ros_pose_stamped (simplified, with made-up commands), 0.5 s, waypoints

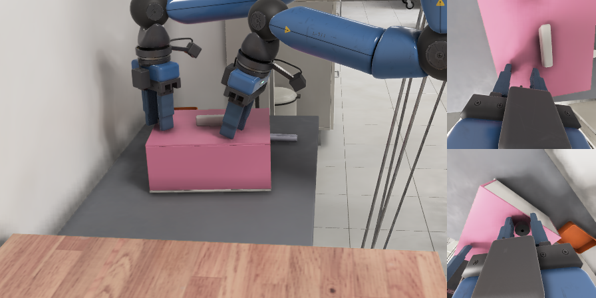R 553 47 958, 1 0 -100, 79 -61 1, 36. L 399 73 958, 34 -8 -94, -24 -97 0, 41. Base. Camera 210 1200 1372, 17 -91 -37, -99 -17 -4
right_pose: {position: {x: 0.5534, y: 0.0470, z: 0.9580}, orientation: {x: 0.897, y: 0.442, z: 0.002, w: 0.003}}
right_gripper: {position: 0.0358}
left_pose: {position: {x: 0.3989, y: 0.0733, z: 0.9583}, orientation: {x: 0.977, y: -0.117, z: 0.174, w: 0.022}}
left_gripper: {position: 0.0405}
base: {forward: 0.0000, left: 0.0000, turn_left: 0.000}

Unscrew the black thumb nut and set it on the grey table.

right_pose: {position: {x: 0.5374, y: 0.0333, z: 0.9577}, orientation: {x: 0.897, y: 0.442, z: 0.001, w: 0.001}}
left_pose: {position: {x: 0.3980, y: 0.0738, z: 0.9491}, orientation: {x: 0.978, y: -0.121, z: 0.170, w: 0.022}}
base: {forward: 0.0000, left: 0.0002, turn_left: 0.000}
